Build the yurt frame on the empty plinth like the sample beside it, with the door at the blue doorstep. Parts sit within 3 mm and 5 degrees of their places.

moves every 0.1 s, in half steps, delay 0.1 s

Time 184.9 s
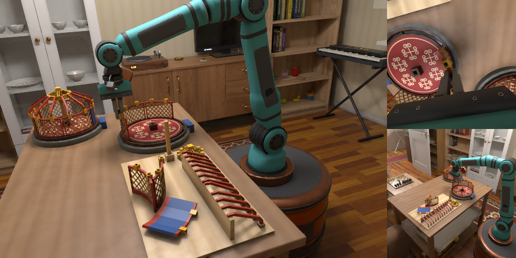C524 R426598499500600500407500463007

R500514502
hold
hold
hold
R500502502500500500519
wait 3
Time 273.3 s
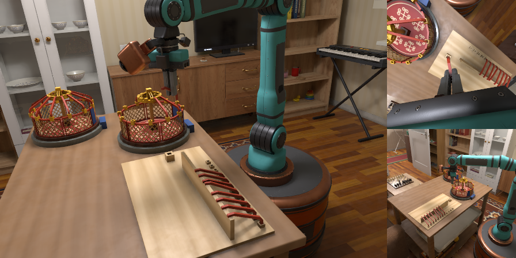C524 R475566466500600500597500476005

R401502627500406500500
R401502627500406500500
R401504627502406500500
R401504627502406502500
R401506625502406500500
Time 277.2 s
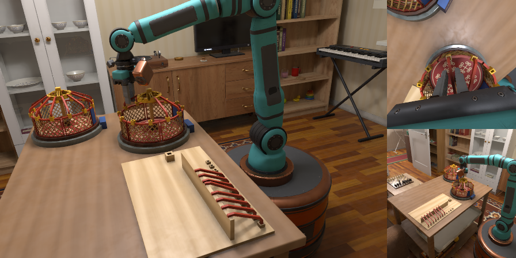C524 R433587519499600500539501592018

R502406500
R513416483500496500500
R531444460500490498500
R555476428500482498500
R577492401500478500500
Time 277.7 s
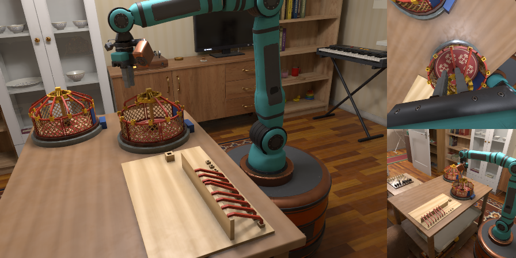C524 R438572512500600500534500594018

R592500384500474500500
R597500377500472500500
R597502375498470498500
R597502373498470498500
R599502373498470498500
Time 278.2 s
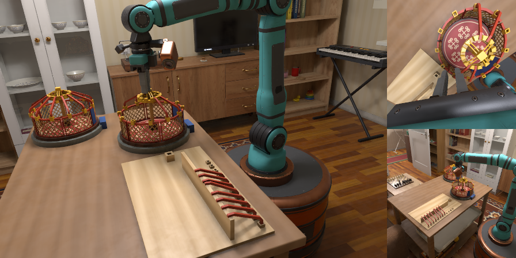C524 R459571484500600501513499599018

R599502373498470500500
R599502373498470500500
R599502373498472498500
R599502373498472498500
R597508373498470498500
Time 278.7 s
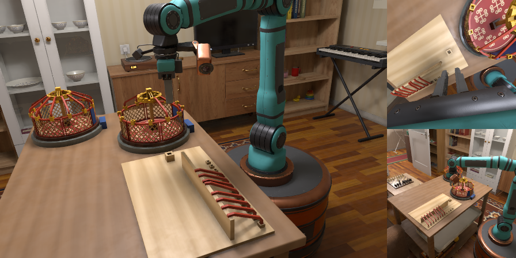C524 R482571455499600501490499600018

R595528376498470498500
R591554382498472498500
R582586393498476498500
R571610409498480498500
R557628428498484498500
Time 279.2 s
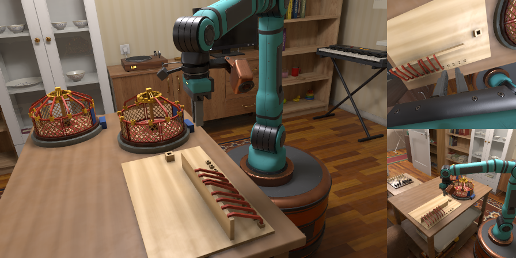C524 R502584430499600501470499595018

R544630447498488498500
R526604468498492498500
R511568485
R502532498
R500512502498500500500
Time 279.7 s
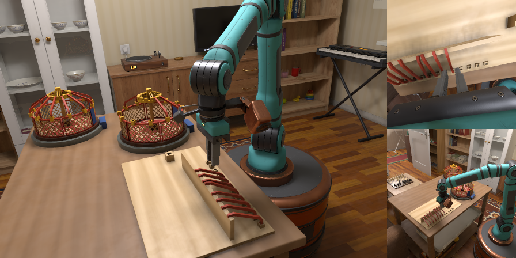C524 R508605422500600501465499594018

hold
R498500502
hold
hold
hold
R498510504
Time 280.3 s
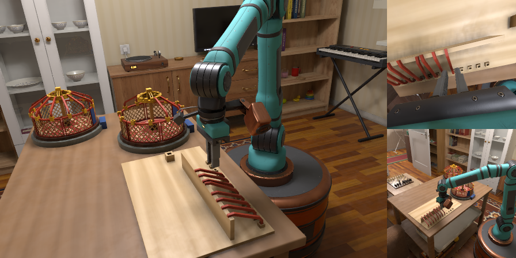C524 R508605422500600500465500594018

R498520502
R498530502
R498534502
R500534502
R500532502
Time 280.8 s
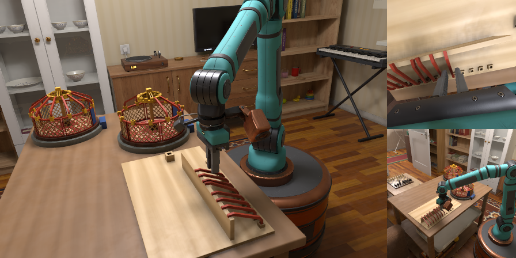C524 R507611422500600500465500594018

R500526502
R498518502
R498510504
R500504504
hold
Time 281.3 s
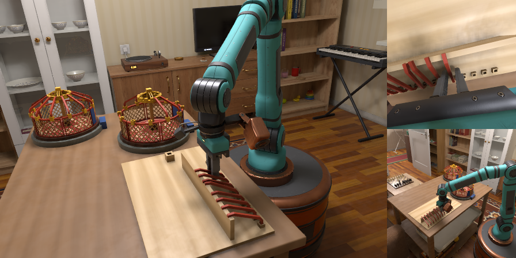C524 R507615422500600500465500594018

R500500502500500500482
hold
hold
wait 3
R500488502
R500470502
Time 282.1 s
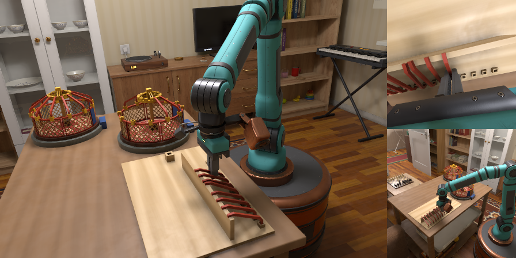C524 R507615422500600500465500594005

R498426504
R496388506500502500500
R487358519500512500500
R473356538500528500500
R447382570500554500500
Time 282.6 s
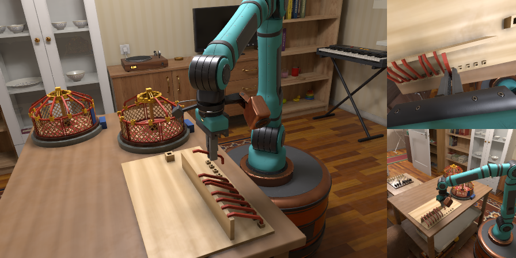C524 R506594423500600500469500595005

R425418599500576500500
R407458620500592500500
R403484629500598500500
R400498631502602500500
R400502633502602500500
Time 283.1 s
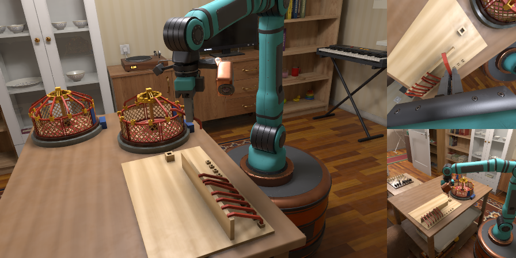C524 R489579446501600499531500595005

R398504633502602502500
R400504633502602502500
R400502631502600502500
R405502624502596502500
R420504605502580502500
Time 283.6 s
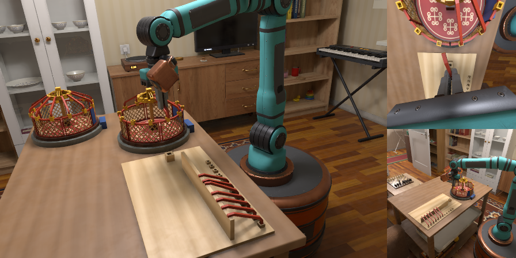C524 R466579475501600499590500545005

R440506578502558502500
R465514546502534500500
R482520521
R493518508
hold
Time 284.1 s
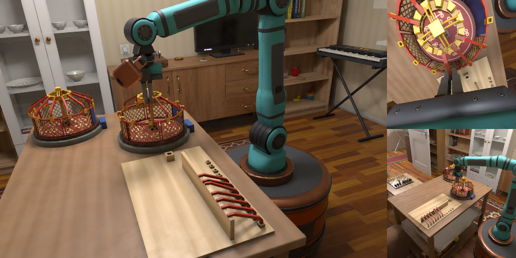C524 R456582488500600500599500511005

hold
hold
R500508502
R498516502
R498522502
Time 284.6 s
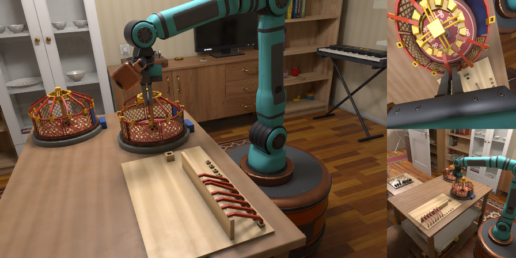C524 R456583488500600500599500511005

R498526502
R500524504
R500522502
R500518504
R500518502
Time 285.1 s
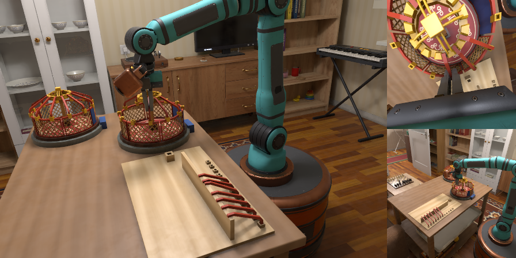C524 R456588488500600500599500511005

hold
R498506502
hold
hold
R500502504500500500513
hold
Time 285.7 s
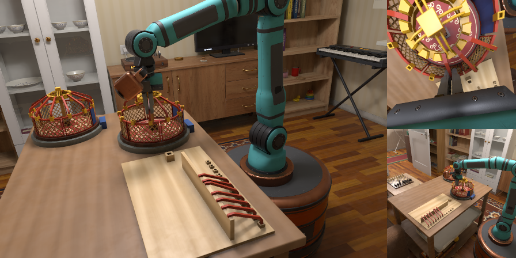C524 R456590488500600500599500511007

hold
hold
R498500502
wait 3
R500486504
R500468504
R500444502
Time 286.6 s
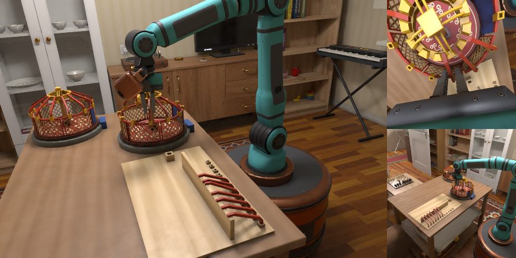C524 R456588488500600501599500511018

R502434500500502500500
R511446487500508500500
R524472468500518500500
R547492435500534498500
R569500407500550500500
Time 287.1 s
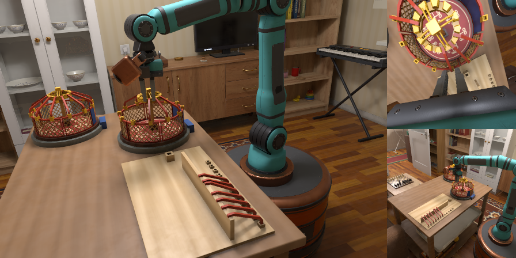C524 R459577484500600501600500504018

R584502388500560500500
R591502380498564500500
R593502376498566500500
R593500376498566500500
R595500374498566500500
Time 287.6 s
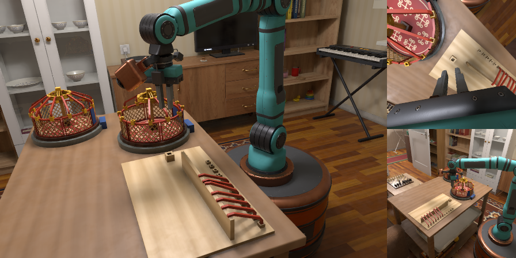C524 R478578458500600501591500458018

R593502376498566500500
R593512376498566500500
R591526380498564500500
R582554390498558500500
R573584403498552498500
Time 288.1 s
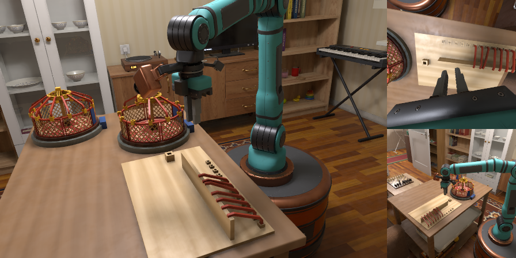C524 R499580430499600501558501419018

R556612424498540498500
R540620447498530498500
R522598471
R511564489498508500500
R502528500
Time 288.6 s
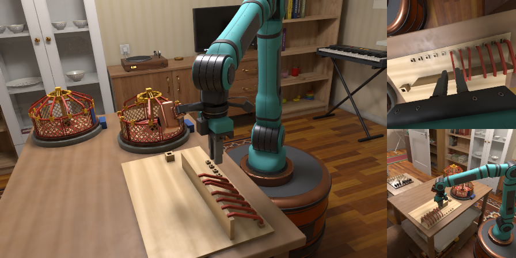C524 R510603416500600500536500407018

hold
R498502502
hold
hold
hold
R498510502
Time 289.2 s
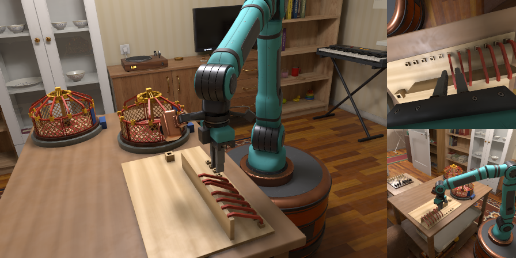C524 R510605415500600500535500406018

R498518502
R498530502
R498534502
R500534502
R500532502
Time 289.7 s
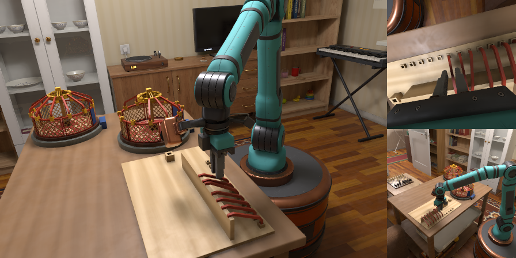C524 R510611415500600500535500406018

R500526504
R498520504
R498510502
R500504502
hold
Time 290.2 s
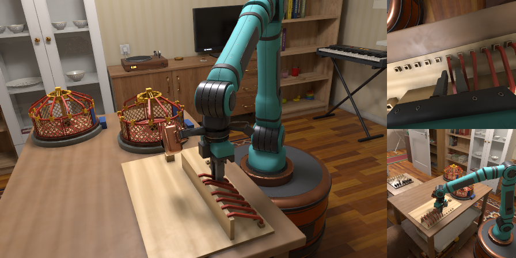C524 R510615415500600500535500406018

R500500502500500500482
hold
hold
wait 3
R500490504
R500472504
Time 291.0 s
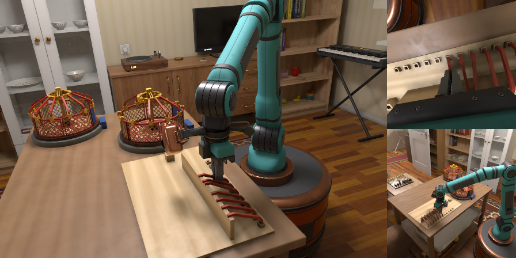C524 R510615415500600500535500406005

R498434504
R498396504
R491366517500496500500
R483356535500490500500
R470358560500482500500
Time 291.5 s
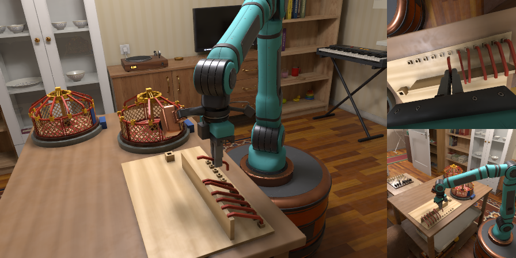C524 R509595417500600500536500407005

R460370579500474498500
R451390601500468500500
R444412616502462500500
R437444632502458500500
R430472639502456500500
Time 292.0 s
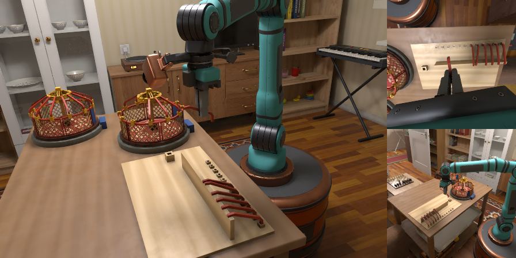C524 R499569437500600500557500418005

R428492643500456500500
R428500643500454502500
R430502643500454502500
R428504643502454502500
R428502645502454500500
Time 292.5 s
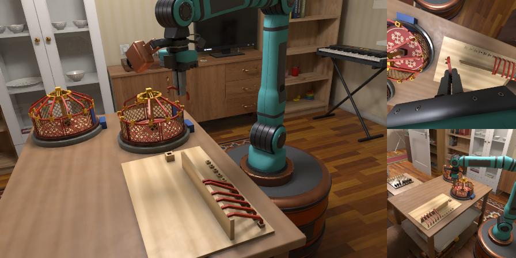C524 R484567468500600499582499443005

R428504645502454500500
R428502645500454500500
R428502645500454502500
R426504645502454502500
R428506645502454502500
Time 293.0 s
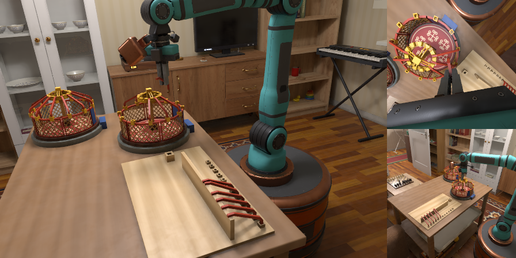C524 R467567500500600499597500476005

R428510641502454500500
R432518636502456500500
R444550610502466500500
R458580581502476500500
R475584546502486500500
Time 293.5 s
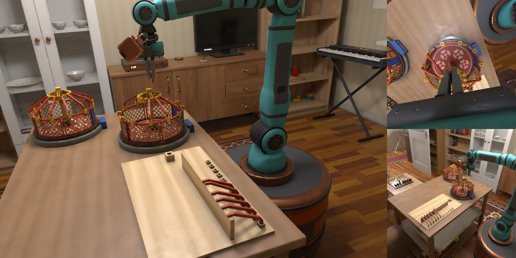C524 R453571529500600499600500508005

R488564521
R495536508
hold
hold
hold
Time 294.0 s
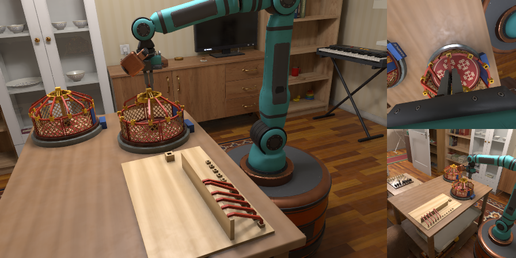C524 R451582533500600500599500512005

R498508502
R498514502
R498522502
R498526502
R500526502
R500524502
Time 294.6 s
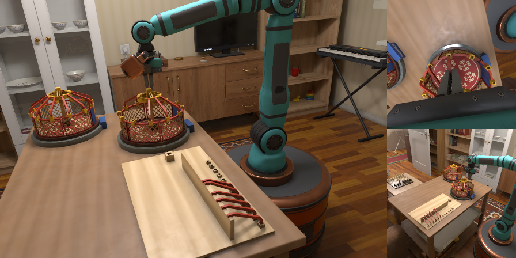C524 R451586532500600500599500512005

R500520502
R498518504
R498512504
hold
R500502502
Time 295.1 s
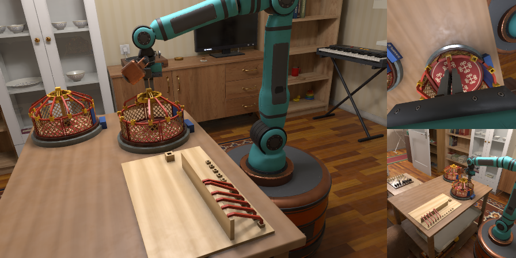C524 R451589532500600500599500512005

R500502502
hold
R500502502500500500513
hold
hold
hold
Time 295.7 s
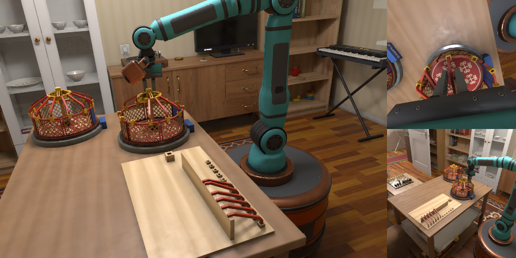C524 R451589532500600500599500512018

R498502504
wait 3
R500486502
R500464502
R500424502
R502396498500502500495
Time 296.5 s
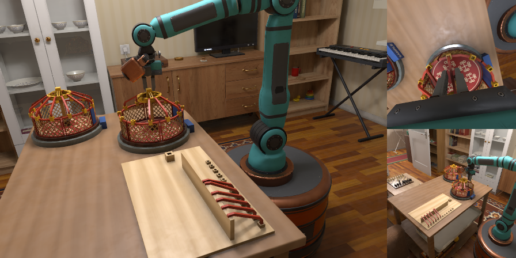C524 R451583532500600500599500512018

R512402479500508500500
R525430454500516500500
R544464417498526500500
R560486386498536500500
R570498367498542498500
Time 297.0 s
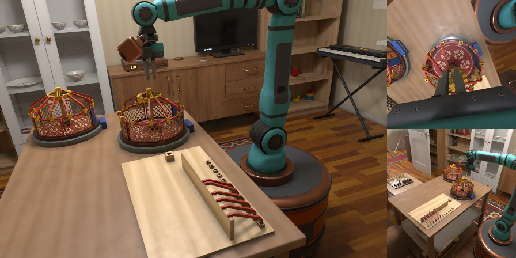C524 R458568519499600500600501497013

R574502359500544498500
R574502357498544500500
R576502357498546500500
R576502357498546500500
R574502355498546500500
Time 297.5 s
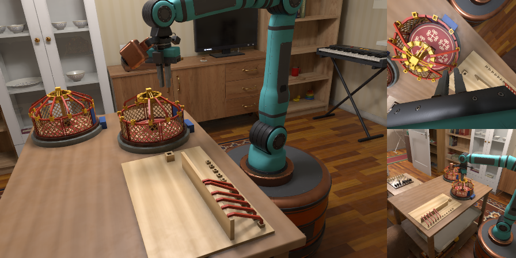C524 R475568486499600501593501463013

R574502355498544500500
R576502355498546498500
R576502355498546498500
R576502355498546498500
R574506355498544500500
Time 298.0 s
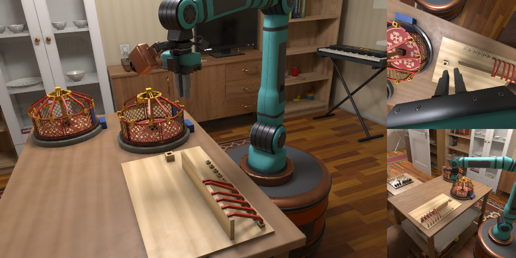C524 R492568454500600501574501433013

R574514357498544500500
R572540363496542500500
R567568370498540498500
R560598386498536498500
R553620400498532498500
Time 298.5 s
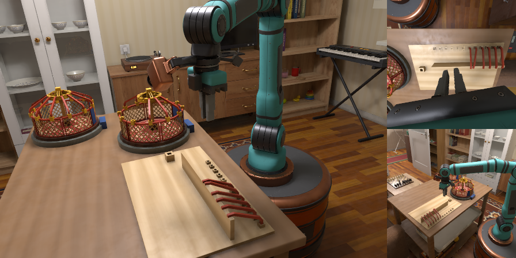C524 R508578423500600501549501413013

R544634419498526500500
R533632436498520500500
R519604463498512500500
R509566485498506500500
R502530498
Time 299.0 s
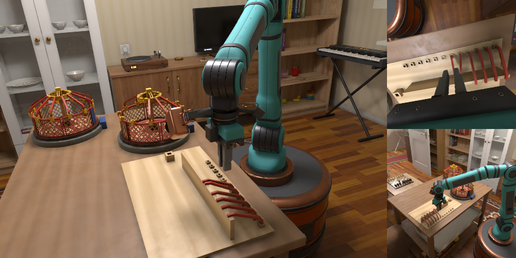C524 R515604410500600501536501407013

hold
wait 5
R498498504
hold
hold
R500500502
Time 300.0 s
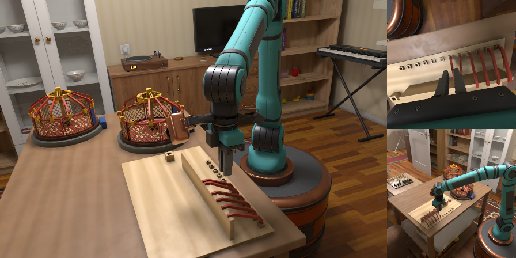C524 R515605410500600500536500407013

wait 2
R498508502
R498516502
R498524502500502498500
R498528502
R498526502
R500524502
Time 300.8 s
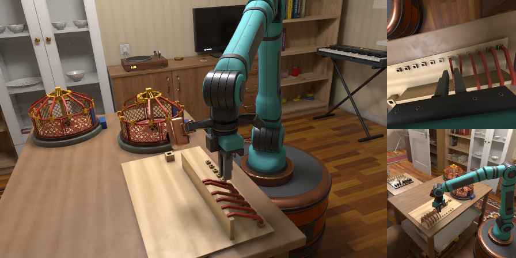C524 R515609410500600500535500406013

R500520502
R500520502
R498520502
R498518502
R500512502
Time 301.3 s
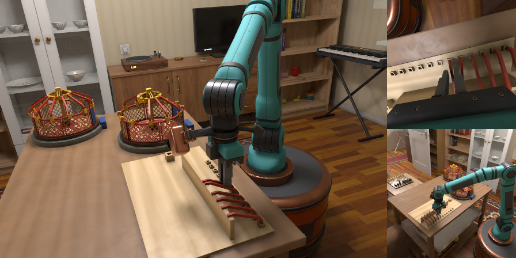C524 R515614410500600500535500406013

hold
hold
R498498504500500500487
hold
hold
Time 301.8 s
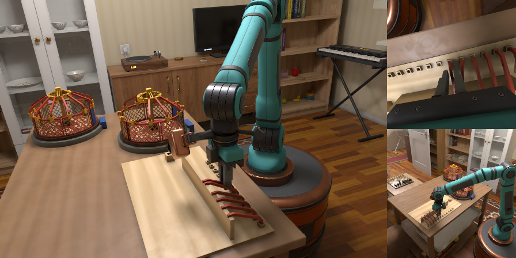C524 R515615410500600500535500406005

R500500502
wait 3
R498488502
R498472502
R498430504
R498392506
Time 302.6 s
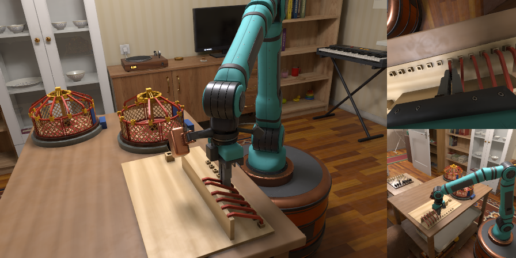C524 R515612410500600501535500406005

R495362520
R487358539500502500500
R475380576500504500500
R462412610500506500500
R452450637500508500500
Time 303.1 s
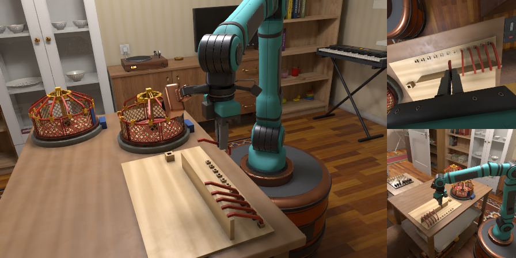C524 R512584418500600500533500406005

R447478649500510500500
R447496653500510500500
R447502655502510502500
R447504655502510502500
R445502656502510502500
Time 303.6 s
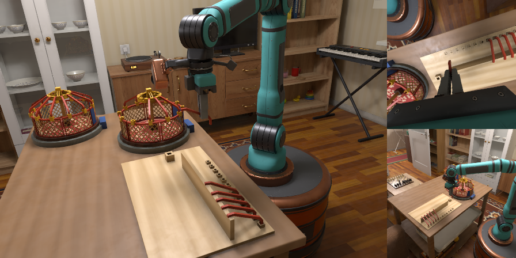C524 R500579451500600499526499403005

R445502655502510500500
R445502656502510500500
R445504655502510500500
R445504655502510500500
R447504653502508502500
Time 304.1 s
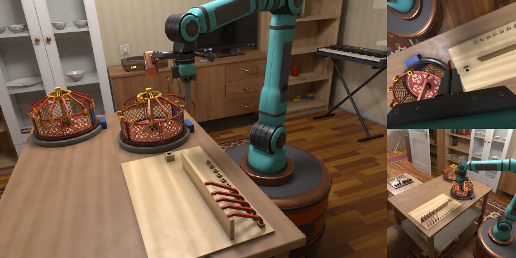C524 R488579485501600499518499402005

R450504645502508502500
R459502619502508502500
R468504588
R480512551
R490520525
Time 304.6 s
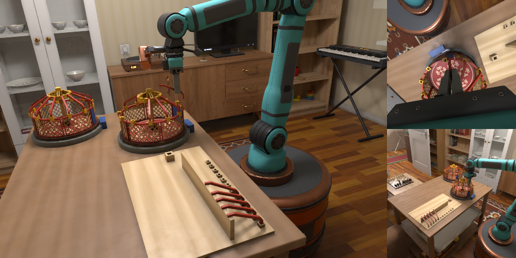C524 R479579512500600499513499401005

R495520510
hold
hold
hold
R498506502502502498500
R498514502504504498500
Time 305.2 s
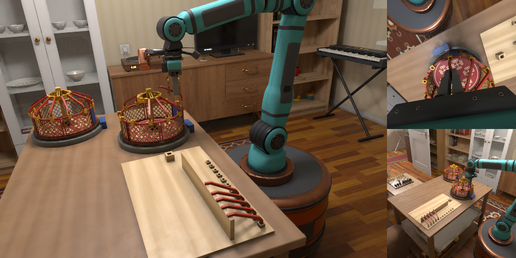C524 R478582513500600500513500401005

R498522502
R500526502
R500524502
R498522502
R498520502
